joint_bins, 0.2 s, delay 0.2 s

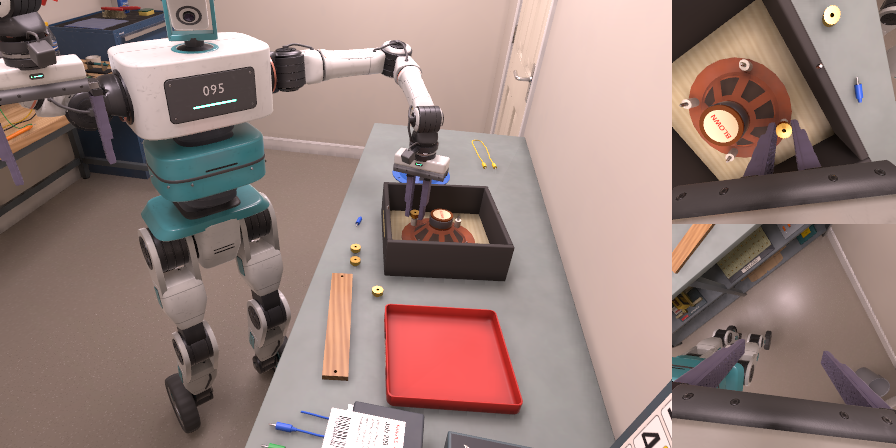R joints -1 119 36 116 -47 103 -139, 297 -325 360, 0 0 -100, 0 -100 0, 128. L joints 96 80 -108 109 -93 78 148, 388 419 56, 0 0 -100, -88 -48 0, 24. Torso joints 401. Base. Camera 1123 -366 717, -68 49 -55, 57 82 2

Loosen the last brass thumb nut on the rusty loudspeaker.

128 128 128 128 128 128 128 255 125 128 132 128 128 129 62 69 128 128 128 128
